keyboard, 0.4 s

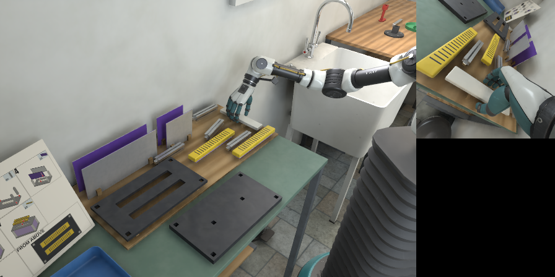R 173 843 1299, 0 100 0, -66 0 -75, 54, tips 15 12 124, 21 81 126, 4 82 125, -12 82 122, -27 84 109. Base. Camera 1742, 2 60 80, 100 -4 0

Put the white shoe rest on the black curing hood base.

> x11 thumb 0 6 0 index 0 -5 0 middle 0 -5 0 ring 0 -5 0 little 0 -5 0
